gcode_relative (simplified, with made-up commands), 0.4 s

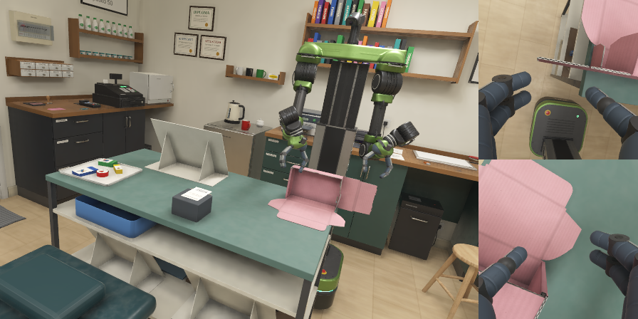R 627 -82 1040, 42 5 -91, 53 -82 20, 69, tips 0 -43 145, 12 42 147, -12 42 147. L 457 259 1058, 36 -11 -92, 10 -98 16, 59, tips 0 39 145, 12 -37 146, -12 -37 147. Base. Camera 1919 191 1439, -88 -37 -29, -41 90 12

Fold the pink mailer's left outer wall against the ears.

T1 G91 G1 X-33.0 Y11.5 Z19.5 A-3.6 B-12.0 C11.2 S68.9
T2 G91 G1 X0.0 Y0.0 Z0.0 A0.0 B0.0 C0.0 S59.4
